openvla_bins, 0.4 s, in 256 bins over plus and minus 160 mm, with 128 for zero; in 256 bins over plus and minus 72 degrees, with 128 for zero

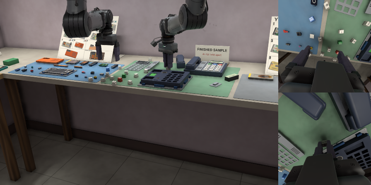R 155 -145 1555, 6 92 38, 66 25 -70, 17. L -158 -179 1512, 6 93 38, 91 11 -41, 94. Base. Camera 494, -6 -93 -38

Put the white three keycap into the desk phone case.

140 126 71 131 112 121 35 128 128 128 128 128 128 255 128 128 128
